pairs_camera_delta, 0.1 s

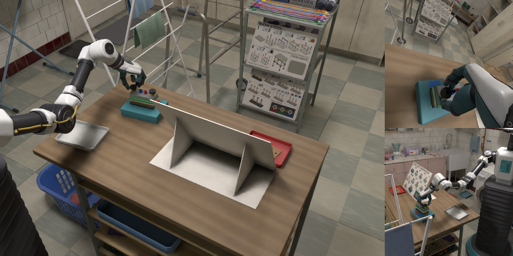R -243 -176 1534, 0 76 65, 86 -33 39, 28, tips 14 25 124, 24 68 125, 7 69 125, -9 40 60, -21 40 54. Base. Camera 993, -1 -76 -65

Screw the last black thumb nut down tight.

position x=+1 y=-1 z=-2 rotation rx=-0.2 ry=-23.2 rz=-19.8 grip=+3 thumb thumb_x=+0 thumb_y=-2 thumb_z=+0 index index_x=+0 index_y=+1 index_z=+0 middle middle_x=+0 middle_y=+0 middle_z=+0 ring ring_x=+0 ring_y=+0 ring_z=+4 little little_x=+0 little_y=-1 little_z=+4 | base forward=+0 left=+0 turn_left=+0.0
